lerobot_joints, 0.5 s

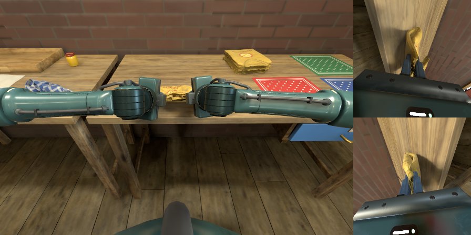R joints 85 33 -92 113 27 -70 -10, 565 -56 896, 84 17 -52, -51 -11 -86, 8. L joints 87 35 -94 117 27 -70 -7, 551 58 899, 83 -19 -52, 51 -10 86, 9. Torso joints 267. Base. Head 0 42. Camera 113 0 1202, 74 0 -67, 0 -100 0
{"right_j1.pos": 85.0, "right_j2.pos": 33.5, "right_j3.pos": -91.7, "right_j4.pos": 113.2, "right_j5.pos": 26.9, "right_j6.pos": -70.2, "right_j7.pos": -9.9, "right_grip.pos": 7, "left_j1.pos": 87.2, "left_j2.pos": 35.2, "left_j3.pos": -93.7, "left_j4.pos": 116.7, "left_j5.pos": 27.4, "left_j6.pos": -69.8, "left_j7.pos": -7.3, "left_grip.pos": 8, "t1.pos": 267.4, "forward.pos": 0.0, "left.pos": 0.0, "turn_left.pos": 0.0, "pan.pos": 0.1, "tilt.pos": 42.0}

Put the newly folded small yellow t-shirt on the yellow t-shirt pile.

{"right_j1.pos": 86.4, "right_j2.pos": 33.2, "right_j3.pos": -90.8, "right_j4.pos": 112.6, "right_j5.pos": 30.5, "right_j6.pos": -70.8, "right_j7.pos": -11.6, "right_grip.pos": 4, "left_j1.pos": 88.5, "left_j2.pos": 34.9, "left_j3.pos": -92.9, "left_j4.pos": 115.6, "left_j5.pos": 31.2, "left_j6.pos": -69.8, "left_j7.pos": -9.2, "left_grip.pos": 7, "t1.pos": 267.6, "forward.pos": 0.0, "left.pos": 0.0, "turn_left.pos": 0.0, "pan.pos": 0.1, "tilt.pos": 42.2}
